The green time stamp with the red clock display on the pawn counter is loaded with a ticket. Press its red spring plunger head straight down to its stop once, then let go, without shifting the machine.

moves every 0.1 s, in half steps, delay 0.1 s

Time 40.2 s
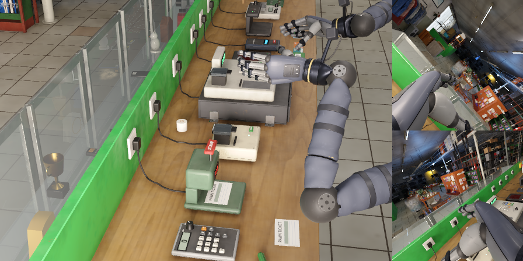C530 R573656670413548485472480594096t515488623i521606624m504606625r487607622l472604602e677643711 L539636589456501590590501544096t515512623i521394624m504394625r487393622l472396602e568699509

hold
Lt507496501i500497499m500499500
Lt537474501i501491496m500491499r500496499
Lt558443487i503475486m500478495r499487495l497496497
Lt549419467i505470479m500461483r497472485l494491493
Lt509413453i504473478m500465479r496470480l490484486
Lt485440464l491484485
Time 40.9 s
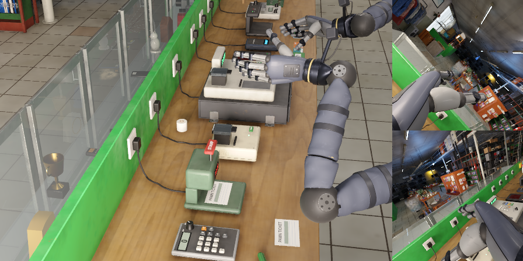C530 R573656670414548485472480594096t515488623i521606624m504606625r487607622l472604602e677643711 L539636589456501590590501544064t579444603i525368609m504361615r485371612l468391600e568699509

Lt480470482i501495495m501492492r498491492l495492492
Lt489491496i499500500m500499499l498498497
Lt496506505i493523517m499521515r500511509l499501501
Lt492521511i490557525m499575519r502551521l502523512
Lt483535510i494578518m502601484r505590499l510562506
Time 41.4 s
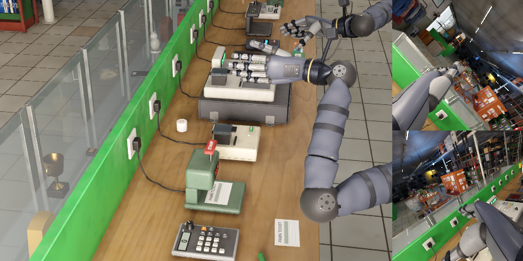C530 R573656670414548485472480594096t515488623i521606624m504606625r487607622l472604602e677643711 L539636589456501590590501544019t558403581i521376615m503362615r483365607l462383592e568699509

Lt471543500i498560505m503578454r506584459l515574477
Lt473534494m503532455r506547447l511550456
Lt482522496r502511466l508517467
Lt491508496i500505499m500501494l503502487
Lt497502498r500500497l501500495
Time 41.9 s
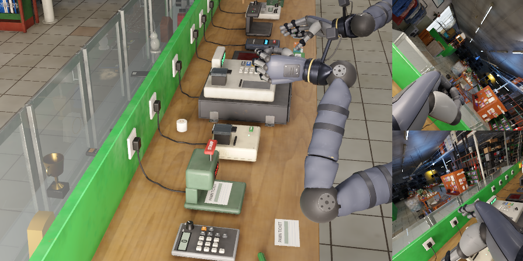C530 R573656670414548485472480594096t515488623i521606624m504606625r487607622l472604602e677643711 L539636589456501590590501544000t524452583i516447626m506456575r490460568l478462564e568699509

L495506505496502501500t498503498i501505499
L490516515489502505500
L480532526482504509500
L472544536474508511500
L469550539468510513500
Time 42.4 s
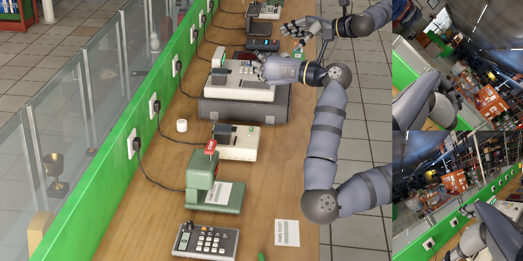C530 R573656670413548485472480594096t515488623i521606624m504606625r487607622l472604602e677643711 L536641593458509590591510541000t522456581i517453624m506457574r490460566l478462560e568701508

L469554539468508513500
L471556539469508515500e504506491
L475556538469508515500e503504489
L474556536469508515500
L474558536468510513500
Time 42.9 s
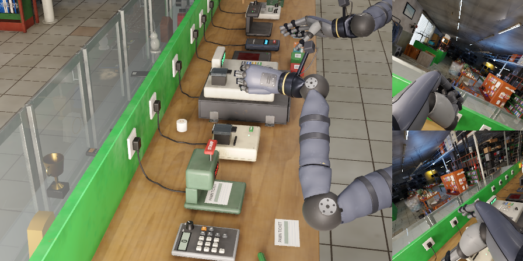C530 R573656670414548485472480594096t515488623i521606624m504606625r487607622l472604602e677643711 L528658604463532587591532527000t522456581i517453624m506457574r490460566l478462560e569703507

L474560536468510513500
L476560535471508514500
L476560533471508514500
L478560533468508513500e496492507
L478560533468508513500e494488510
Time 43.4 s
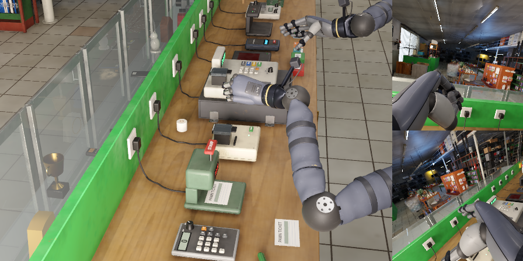C530 R573656670414548485472480594096t515488623i521606624m504606625r487607622l472604602e677643711 L521675613465552578587549507000t522456581i517453624m506457574r490460566l478462560e569703508

L478562533469508515500e495494514
L480564532469508515500e496496516
L480562532468508513500
L480562532468508513500
L481564530469510515500
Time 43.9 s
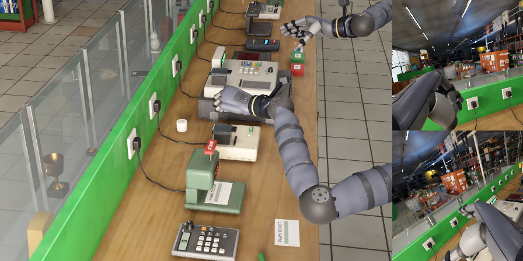C530 R573656670414548485472480594096t515488623i521606624m504606625r487607622l472604602e677642711 L514693622462569562579558483000t522456581i517452624m506457574r490460566l478462560e567702514

L481566530471510514500
L481566530470508512500
L483564529468508513500e494492531
L484560527471508514500e494490531
L487550522476506511500e496494526
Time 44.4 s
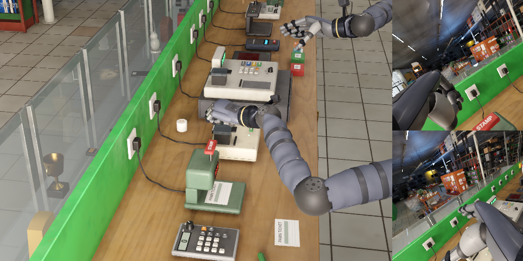C530 R573656670414548485472480594096t515488623i521606624m504606625r487607622l472604602e677643711 L509712630457580543569559458000t522456581i517452624m506457574r490460566l478462560e566701522

L492536517483504507500e498498523
L496522507491502504500e499500513
hold
L499500498
hold
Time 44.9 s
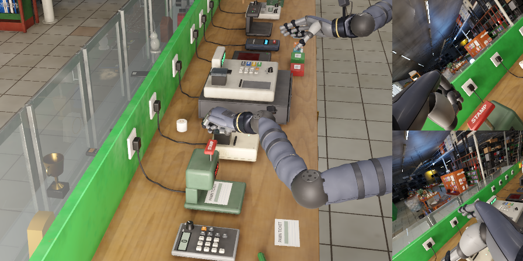C530 R573656670414548485472480594096t515488623i521606624m504606625r487607622l472604602e677643711 L507719632454582535565558450000t522456581i517452624m506457574r490460566l478462560e565700525

hold
L499508504
L500522508
L501538512
L502546514
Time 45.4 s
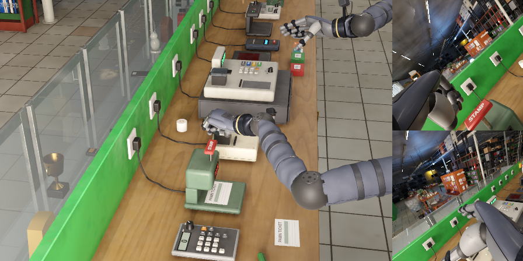C530 R573656670414548485472480594096t515488623i521606624m504606625r487607622l472604602e677643711 L507724634454582535565558450000t522456581i517452624m506457574r490460566l478462560e566704527

L501548512
L502544508
L501542504
L501542502e505520505
L500544500
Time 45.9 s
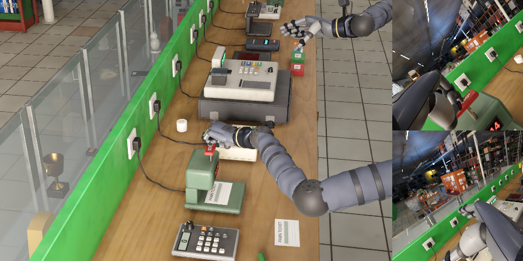C530 R573656670414548485472480594096t515488623i521606624m504606625r487607622l472604602e677643711 L507736636454582535565558450000t522456581i517452624m506457574r490460566l478462560e568711529

L500544500
L500542500
L500538500
L498534501i500501500
L498528501i500502499
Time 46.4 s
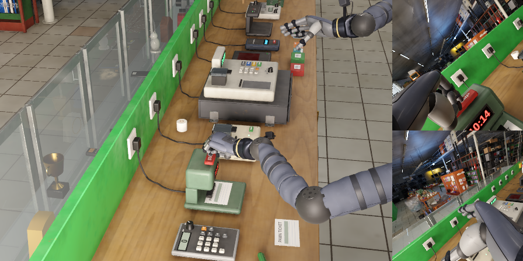C530 R573656670413548485472480594096t515488623i521606624m504606625r487607622l472604602e677643711 L508744636454581536564559451000t522456581i517451625m506457574r490460566l478462560e570716530

L498528499
hold
Li500503499
hold
hold
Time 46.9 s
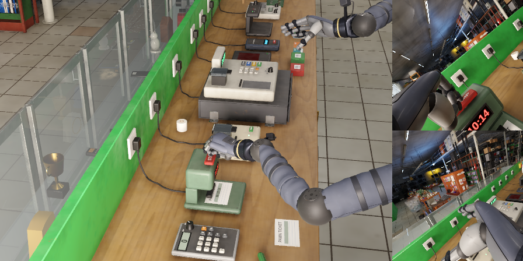C530 R573656670413548485472480594096t515488623i521606624m504606625r487607622l472604602e677643711 L508744636453581536564559451000t522456581i517450625m506457574r490460566l478462560e570717529

L494516502i500503499
L494500502i500504499
L494480502
L498462501i501504499e488466495
L499450498
L499444498i500503499
